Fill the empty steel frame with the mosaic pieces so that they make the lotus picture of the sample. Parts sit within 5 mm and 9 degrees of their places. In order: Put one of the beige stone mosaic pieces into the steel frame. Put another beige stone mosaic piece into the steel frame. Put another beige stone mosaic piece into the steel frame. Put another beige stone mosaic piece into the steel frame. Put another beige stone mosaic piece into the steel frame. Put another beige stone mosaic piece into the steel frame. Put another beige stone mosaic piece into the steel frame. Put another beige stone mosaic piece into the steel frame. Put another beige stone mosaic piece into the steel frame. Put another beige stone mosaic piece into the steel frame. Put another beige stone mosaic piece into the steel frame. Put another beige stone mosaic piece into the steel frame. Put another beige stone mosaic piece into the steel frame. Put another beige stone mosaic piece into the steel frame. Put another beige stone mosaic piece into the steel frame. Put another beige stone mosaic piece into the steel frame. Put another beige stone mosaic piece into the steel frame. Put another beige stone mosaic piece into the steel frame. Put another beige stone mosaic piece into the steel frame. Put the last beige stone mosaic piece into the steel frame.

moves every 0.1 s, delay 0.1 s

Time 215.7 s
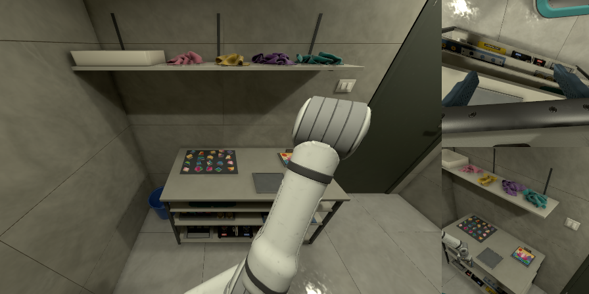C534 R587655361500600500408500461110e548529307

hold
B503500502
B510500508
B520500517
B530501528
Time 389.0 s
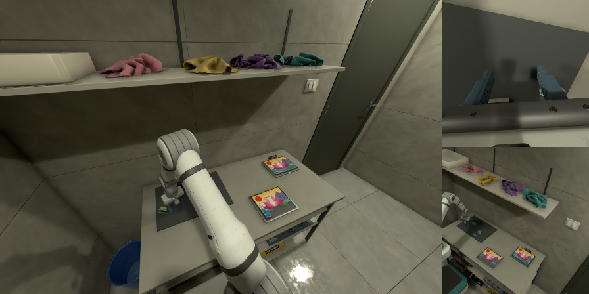C534 R433695377501600500419501441062e471560334

R449500502500514501500
R466500502500510501500
R481500501500505501500
R493500501500502500500
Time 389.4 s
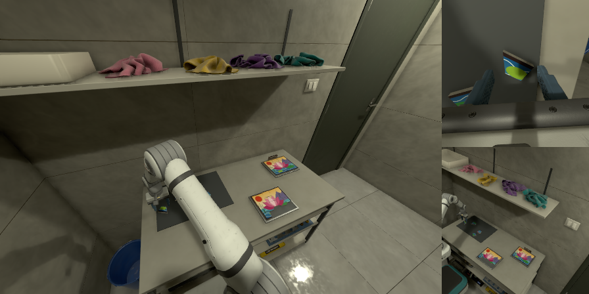C534 R415695378500600500410500457062e461568332

hold
hold
hold
hold
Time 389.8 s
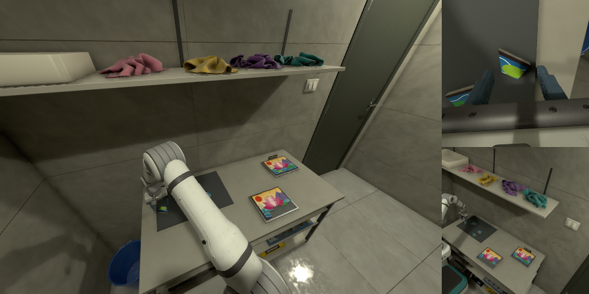C534 R414695378501600500409501458062e460569332

R500504500
R500508500500501501500
R499513500
R500516501
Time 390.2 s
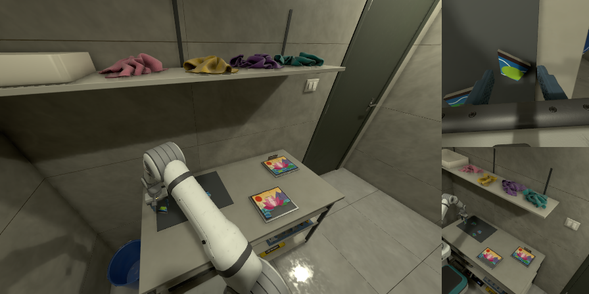C534 R414697378500600500409500459062e460570333

R500515500
R500510500
R500505500
R500502500
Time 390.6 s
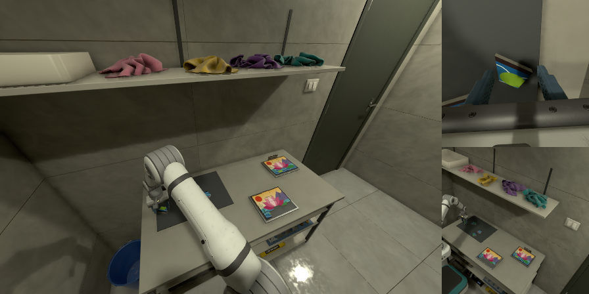C534 R414703378500600500409500459062e458574335

R500501500
R500500500500500500485
hold
hold
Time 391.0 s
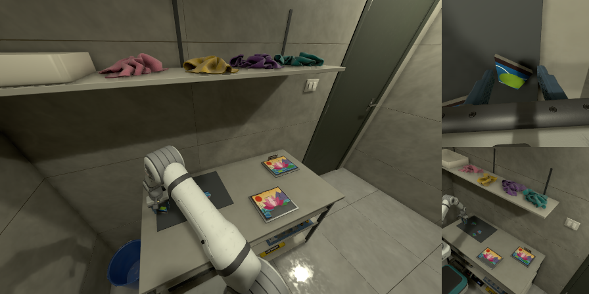C534 R414703378500600500409500459059e458574335

hold
R500500500500500500495
hold
hold
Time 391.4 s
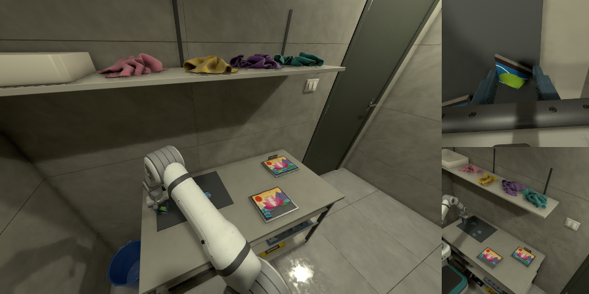C534 R414703378500600500409500459050e458574335

R500496500
R501492499
R507485499
R515480499500499500500
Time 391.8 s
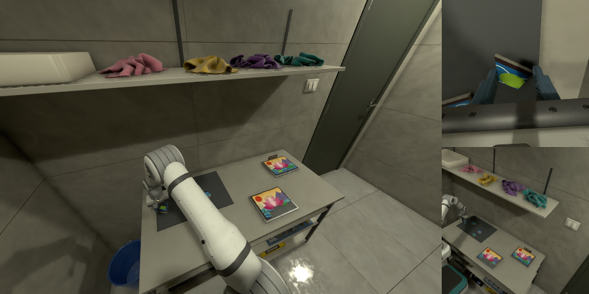C534 R414701378500600500409500459050e458573334

R532482499500497500500
R548489498500496500500
R558495497500495500500
R562498497500494499500
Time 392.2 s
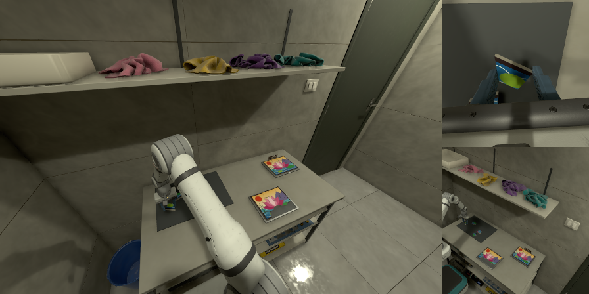C534 R429695377499600500411499455050e466563334

R564500498500494499500
R564500498500495499500
R564500497500495499500
R564500497500494499500
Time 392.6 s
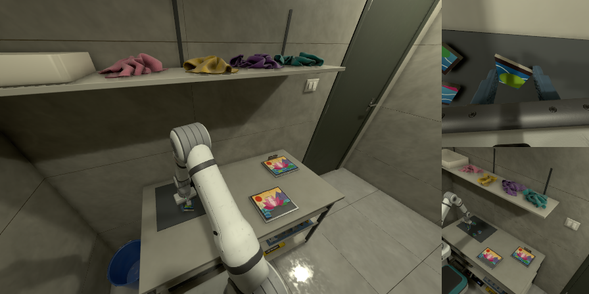C534 R456695376500600500415500447050e479555336

R564500497500494500500
R564500498500495500500
R564500498500495499500
R564500498500494499500
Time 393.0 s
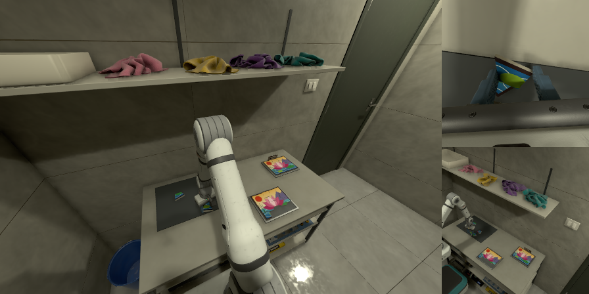C534 R484695375499600500420500441050e495550339

R564500497500494499500
R564499498500495499500
R564499498500495499500
R565500498500494500500
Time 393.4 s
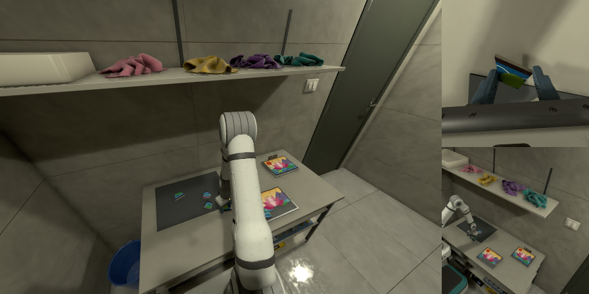C534 R511695374500600500425500434050e512548342

R565500498500494500500
R564500498500495499500
R564500498500495499500
R565500498500495499500
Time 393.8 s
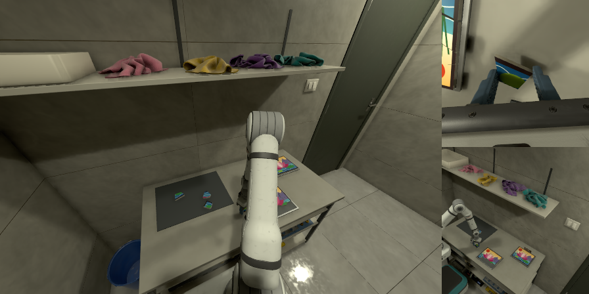C534 R538695372499600500431500428050e531548341

R565501498500494499500
R564503498500494499500
R560505499499495499500
R553507499499496499500
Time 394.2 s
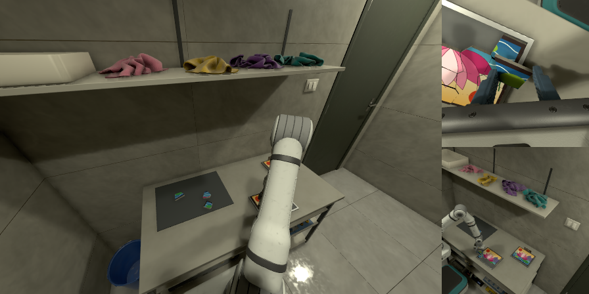C534 R565696371499600500437500423050e549550339

R536507499500497499500
R520504500
R508502501
hold
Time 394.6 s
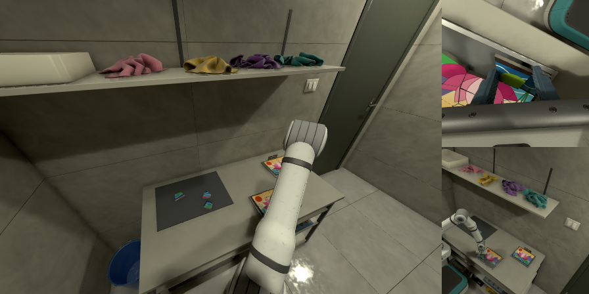C534 R579698370500600500439500420050e559553338

hold
hold
hold
R500501501
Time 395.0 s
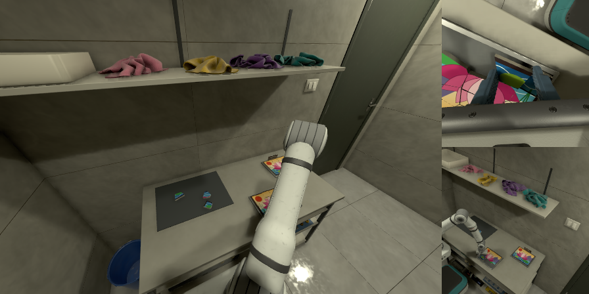C534 R579698371500600500439500420050e559554338

R499502501
R499504500
R499505499
R499505499500499501500
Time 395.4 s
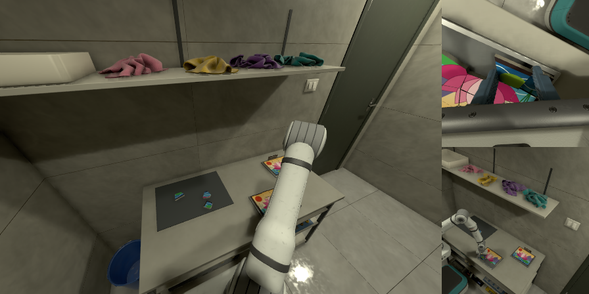C534 R579699371500600500439500420050e560555338

R499504500
R500503500
R500502500
R500501500
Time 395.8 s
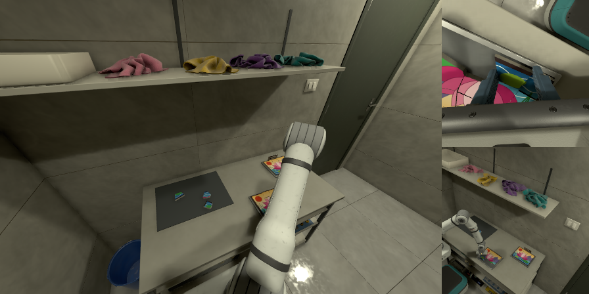C534 R578701371499600500440500420050e560556339

R500501500500500500510
R500501500500500500506
hold
hold
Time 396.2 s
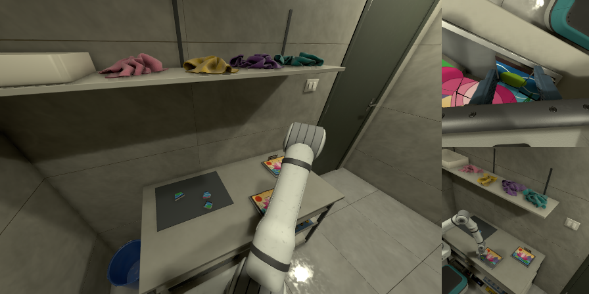C534 R578702371499600500440500420058e561556340

hold
hold
hold
hold
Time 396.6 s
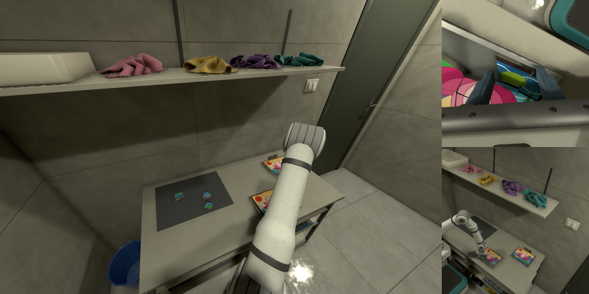C534 R578702371499600500440500420057e561556340

hold
hold
R499497500
R497493500
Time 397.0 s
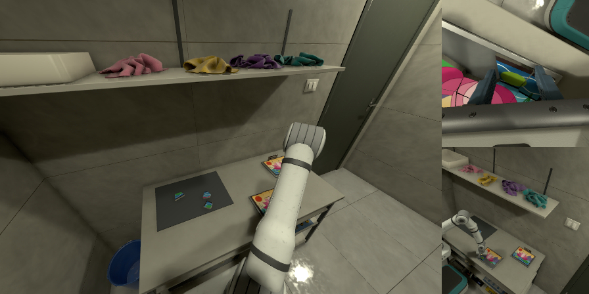C534 R578702371499600500440500420056e561556340

R488487504500497500500
R476483508500494500500
R459486515500490499500
R445491519500487500506
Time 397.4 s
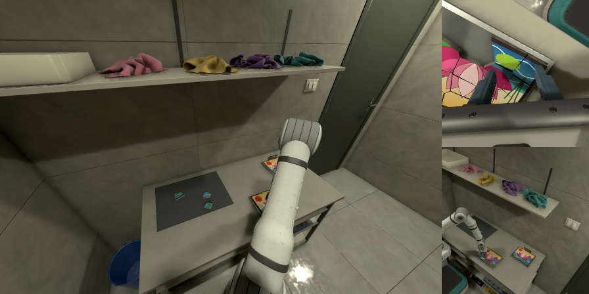C534 R571696373500600500445500416056e556553339

R437496522500485500500
R436498522500485500500
R436500522500485500500
R436500522500485501500
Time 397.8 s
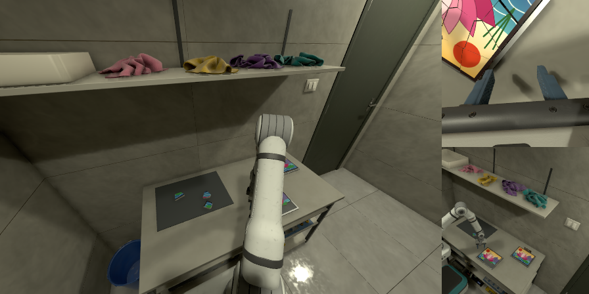C534 R545694382501600500464500407062e539551343

R435500523500485501500
R435500523500484501500
R436500522500484501500
R436500522501485501500
